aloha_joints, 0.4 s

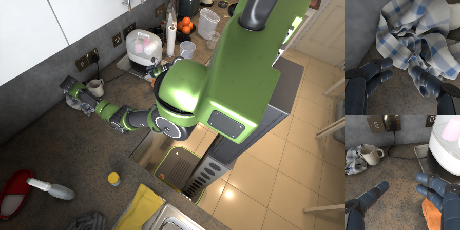R joints -3 -19 137 41 -67 74, 498 -138 1131, 82 0 -57, 0 -100 0, 45, tips 0 -32 145, 12 31 146, -12 31 146. L joints 0 36 60 20 -97 30, 754 191 999, 55 2 -83, -68 -56 -47, 32, tips 0 25 146, 12 -24 147, -12 -24 146. Torso joints 759. Base. Camera -16 473 1903, 23 -49 -84, -84 -54 9
[0.007, 0.630, 1.047, 0.350, -1.688, 0.524, 0.26, 0.000, 0.025, 0.146, 0.012, -0.024, 0.147, -0.012, -0.024, 0.146, -0.054, -0.337, 2.390, 0.719, -1.176, 1.285, 0.36, 0.000, -0.032, 0.145, 0.012, 0.031, 0.146, -0.012, 0.031, 0.146, 0.759, 0.000, 0.000, 0.000]

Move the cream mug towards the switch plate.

[0.042, 0.600, 1.130, 0.520, -1.672, 0.778, 0.25, 0.000, 0.025, 0.146, 0.012, -0.024, 0.147, -0.012, -0.023, 0.146, -0.054, -0.337, 2.390, 0.719, -1.176, 1.285, 0.36, 0.000, -0.032, 0.145, 0.012, 0.031, 0.146, -0.012, 0.030, 0.146, 0.759, 0.000, 0.000, 0.000]
